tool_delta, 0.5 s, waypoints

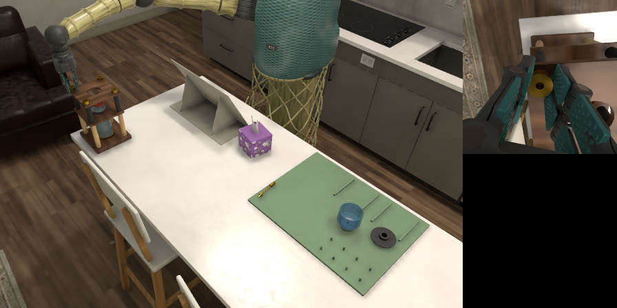R -686 962 1486, 0 100 0, 94 0 35, 23. Base. Camera 1250, 0 67 74, 100 -1 0

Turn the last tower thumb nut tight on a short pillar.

R500501499500500620477 B500500500
